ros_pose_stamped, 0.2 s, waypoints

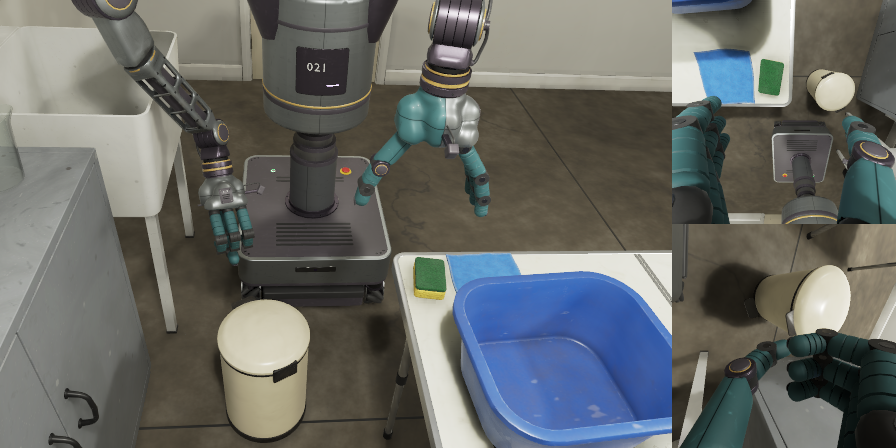R 488 -254 460, 50 16 -85, 81 25 52, 0, tips 0 0 231, 37 18 173, 0 18 173, -37 18 173. L 775 161 902, 0 0 -100, 0 -100 0, 202, tips 0 120 232, 37 -117 234, 0 -117 234, -37 -117 234. Camera 1625 -122 1546, -76 10 -64, 8 99 7
right_pose: {position: {x: 0.4884, y: -0.2541, z: 0.4601}, orientation: {x: 0.570, y: 0.775, z: 0.219, w: 0.160}}
right_gripper: {position: 0.0000}
right_thumb: {thumb_x: 0.0000, thumb_y: -0.0001, thumb_z: 0.2314}
right_index: {index_x: 0.0368, index_y: 0.0177, index_z: 0.1731}
right_middle: {middle_x: 0.0000, middle_y: 0.0180, middle_z: 0.1732}
right_ring: {ring_x: -0.0368, ring_y: 0.0177, ring_z: 0.1731}
left_pose: {position: {x: 0.7754, y: 0.1610, z: 0.9018}, orientation: {x: -1.000, y: 0.000, z: 0.000, w: 0.001}}
left_gripper: {position: 0.2017}
left_thumb: {thumb_x: 0.0000, thumb_y: 0.1195, thumb_z: 0.2318}
left_index: {index_x: 0.0368, index_y: -0.1169, index_z: 0.2345}
left_middle: {middle_x: 0.0000, middle_y: -0.1169, middle_z: 0.2345}
left_ring: {ring_x: -0.0368, ring_y: -0.1169, ring_z: 0.2345}

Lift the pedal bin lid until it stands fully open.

right_pose: {position: {x: 0.4812, y: -0.2491, z: 0.4333}, orientation: {x: 0.604, y: 0.751, z: 0.208, w: 0.166}}
right_thumb: {thumb_x: 0.0000, thumb_y: -0.0008, thumb_z: 0.2315}
right_index: {index_x: 0.0369, index_y: 0.0178, index_z: 0.1730}
right_middle: {middle_x: 0.0000, middle_y: 0.0187, middle_z: 0.1730}
right_ring: {ring_x: -0.0369, ring_y: 0.0178, ring_z: 0.1730}
left_pose: {position: {x: 0.7754, y: 0.1612, z: 0.9019}, orientation: {x: -1.000, y: 0.000, z: 0.001, w: 0.001}}
